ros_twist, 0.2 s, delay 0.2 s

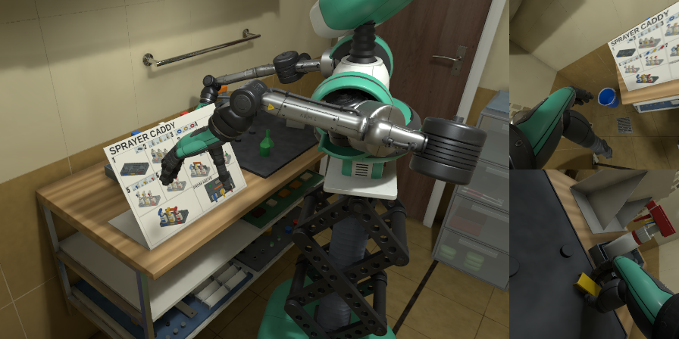R 585 -294 24, 16 3 -99, -12 99 1, 25, tips 15 26 125, 23 67 126, 7 65 126, -10 40 66, -21 39 59. L 300 438 335, -1 0 -100, -100 0 1, 96, tips 15 12 123, 21 -106 124, 4 -106 125, -12 -107 122, -28 -104 102. Base. Camera 22 1106 797, 20 -83 -52, -96 -26 4

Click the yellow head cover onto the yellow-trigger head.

right_twist: {linear: {x: 0.003, y: -0.002, z: 0.022}, angular: {x: 0.00, y: 0.00, z: 0.00}}
right_gripper: {position: 0.022}
right_thumb: {thumb_x: 0.000, thumb_y: 0.000, thumb_z: 0.000}
right_index: {index_x: 0.003, index_y: -0.014, index_z: -0.003}
right_middle: {middle_x: 0.000, middle_y: 0.000, middle_z: 0.000}
right_ring: {ring_x: 0.000, ring_y: 0.000, ring_z: 0.000}
right_little: {little_x: 0.000, little_y: 0.000, little_z: 0.000}
left_twist: {linear: {x: 0.000, y: 0.000, z: 0.000}, angular: {x: 0.00, y: 0.00, z: 0.00}}
left_gripper: {position: 0.096}
left_thumb: {thumb_x: 0.000, thumb_y: 0.000, thumb_z: 0.000}
left_index: {index_x: 0.000, index_y: 0.000, index_z: 0.000}
left_middle: {middle_x: 0.000, middle_y: 0.000, middle_z: 0.000}
left_ring: {ring_x: 0.000, ring_y: 0.000, ring_z: 0.000}
left_little: {little_x: 0.000, little_y: 0.000, little_z: 0.000}
cmd_vel: {linear: {x: 0.000, y: 0.000}, angular: {z: 0.00}}
